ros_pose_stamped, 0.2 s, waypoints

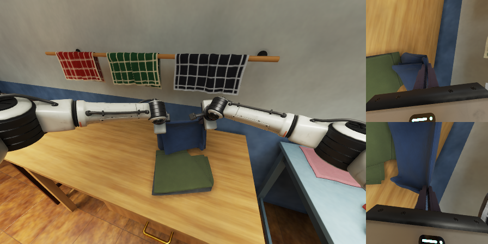R 744 -102 1029, 74 9 -67, 66 9 75, 6. L 714 114 1029, 74 10 -67, 66 10 74, 6. Base. Head 0 32. Camera 160 0 1388, 85 0 -53, 0 -100 0
right_pose: {position: {x: 0.7436, y: -0.1021, z: 1.0294}, orientation: {x: 0.601, y: 0.687, z: 0.306, w: 0.271}}
right_gripper: {position: 0.0062}
left_pose: {position: {x: 0.7139, y: 0.1137, z: 1.0294}, orientation: {x: 0.599, y: 0.690, z: 0.307, w: 0.268}}
left_gripper: {position: 0.0064}
base: {forward: 0.0000, left: 0.0000, turn_left: 0.000}
head: {pan: -0.002, tilt: 0.559}

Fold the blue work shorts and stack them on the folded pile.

right_pose: {position: {x: 0.7310, y: -0.1034, z: 1.0180}, orientation: {x: 0.602, y: 0.686, z: 0.305, w: 0.271}}
right_gripper: {position: 0.0061}
left_pose: {position: {x: 0.7005, y: 0.1123, z: 1.0179}, orientation: {x: 0.599, y: 0.690, z: 0.307, w: 0.268}}
left_gripper: {position: 0.0049}
base: {forward: 0.0002, left: 0.0000, turn_left: 0.000}
